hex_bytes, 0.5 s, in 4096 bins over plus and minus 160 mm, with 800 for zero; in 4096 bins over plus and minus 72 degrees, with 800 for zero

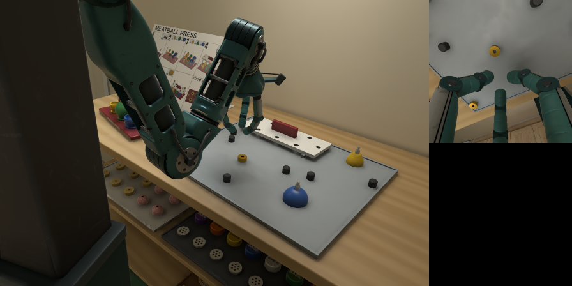R 78 343 743, -1 100 4, -25 3 -97, 24, tips 0 -20 153, 17 10 152, -18 10 153. Base. Camera 468, 2 47 88, 100 -3 0

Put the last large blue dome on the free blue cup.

CD4B298807E681E987D6F800800800800800800800800800800800800
